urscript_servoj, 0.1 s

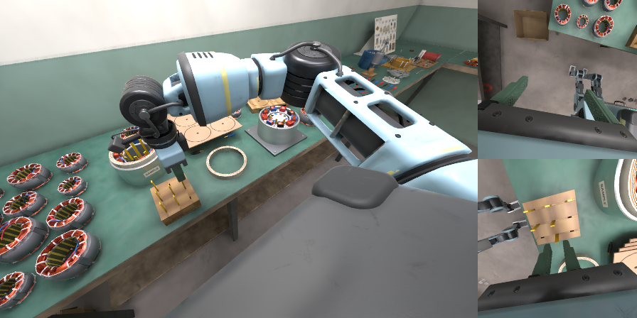R joints 128 23 -96 97 -82 86 -15, 502 -67 115, 0 0 -100, 100 -3 0, 23. L joints 53 127 14 104 137 -113 21, 279 432 434, 0 0 -100, 0 -100 0, 110. Torso joints 366. Base. Head -36 48. Camera 192 -46 466, 54 -39 -74, -59 -81 0
servoj([2.2415, 0.3972, -1.6809, 1.6920, -1.4389, 1.5021, -0.2589]) # right
rq_move(201) # right
servoj([0.9264, 2.2181, 0.2393, 1.8201, 2.3969, -1.9809, 0.3740]) # left
rq_move(0) # left
set_torso([0.366])
set_base([0.000, 0.000, 0.0000])
set_head([-0.6282, 0.8384])

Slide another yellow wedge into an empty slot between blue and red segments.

servoj([2.2294, 0.3963, -1.6874, 1.6954, -1.4514, 1.4918, -0.2542]) # right
